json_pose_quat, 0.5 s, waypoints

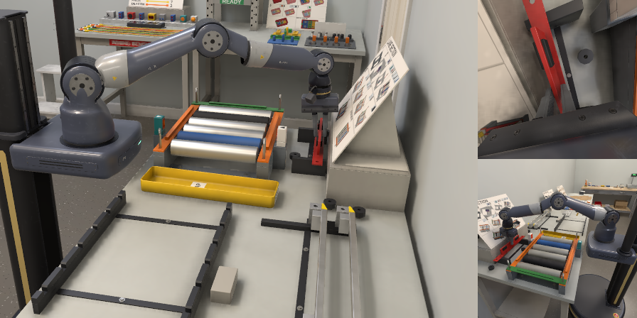R 715 247 88, 10 -1 -99, -99 0 -10, 16. Base. Camera 704 -1260 666, -15 90 -42, 98 17 3
{"arm": {"position": [0.715, 0.247, 0.088], "rotation": [0.034, -0.707, 0.705, -0.038], "gripper": 0.016}, "base": [0.000, 0.000, 0.000]}

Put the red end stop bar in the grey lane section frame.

{"arm": {"position": [0.714, 0.247, 0.088], "rotation": [0.038, -0.707, 0.705, -0.039], "gripper": 0.000}}
